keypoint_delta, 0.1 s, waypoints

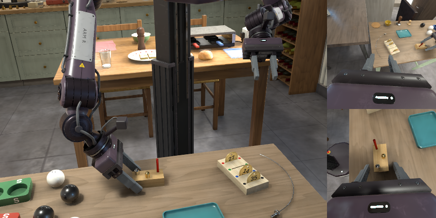R -91 511 664, 60 79 6, 11 0 -99, 70. L 282 321 874, -6 59 -81, -100 0 7, 40. Camera 1331, -2 43 90, 100 4 0

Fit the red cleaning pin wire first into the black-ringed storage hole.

R472436497500501504500501495 L499501501502499498502498498
